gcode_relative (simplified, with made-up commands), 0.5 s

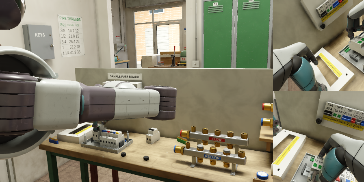R 707 278 983, -7 31 -95, 98 19 -1, 30, tips 22 21 154, 22 87 155, 9 56 78. L 654 474 1019, 0 0 -100, -100 -1 0, 47, tips 21 -11 154, 21 -104 155, 8 -54 93. Base. Camera -168 -745 1421, 75 64 -19, 64 -77 -5

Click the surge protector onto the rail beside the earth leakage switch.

T1 G91 G1 X2.9 Y-8.8 Z-10.7 A0.2 B-1.1 C-0.5 S14.7
